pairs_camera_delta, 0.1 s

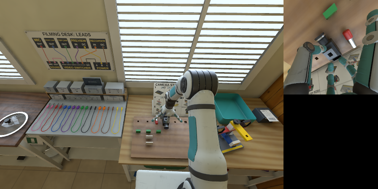R 199 191 1010, 0 71 71, 2 -71 71, 49, tips 0 -33 146, 113 -37 129, 19 26 147, -19 26 147, -111 -36 131. Base. Camera 1720, 0 -70 -71

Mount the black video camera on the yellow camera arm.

position x=-1 y=+8 z=+9 rotation rx=+0.2 ry=+0.0 rz=+0.0 grip=+1 thumb thumb_x=+0 thumb_y=+0 thumb_z=+0 index index_x=+0 index_y=+0 index_z=+0 middle middle_x=+0 middle_y=+0 middle_z=+0 ring ring_x=-1 ring_y=+0 ring_z=+0 little little_x=-3 little_y=-1 little_z=-3 | base forward=+0 left=+0 turn_left=+0.0
